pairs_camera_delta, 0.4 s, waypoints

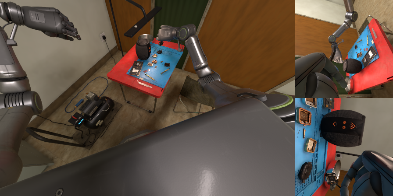R 120 -466 770, 2 -44 90, -100 -5 1, 0, tips 21 46 128, 23 61 129, 8 53 77, -12 50 68, -26 48 62. L -371 -303 496, 10 -16 98, -99 4 11, 11, tips 18 -35 148, 18 -77 150, 7 -52 88, -12 -48 78, -26 -46 71. Camera 530, 0 -52 -85

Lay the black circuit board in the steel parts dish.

R: position x=+0 y=+0 z=+0 thumb thumb_x=+1 thumb_y=+3 thumb_z=-2 index index_x=+1 index_y=-3 index_z=-2 middle middle_x=+0 middle_y=+0 middle_z=+0 ring ring_x=+0 ring_y=+0 ring_z=+0 little little_x=+1 little_y=+0 little_z=+0 | L: position x=+0 y=+0 z=+0 rotation rx=+0.1 ry=+0.1 rz=+0.0 thumb thumb_x=+0 thumb_y=+0 thumb_z=+0 index index_x=+0 index_y=+0 index_z=+0 middle middle_x=+0 middle_y=-1 middle_z=-1 ring ring_x=+0 ring_y=-1 ring_z=-1 little little_x=+1 little_y=+0 little_z=+0
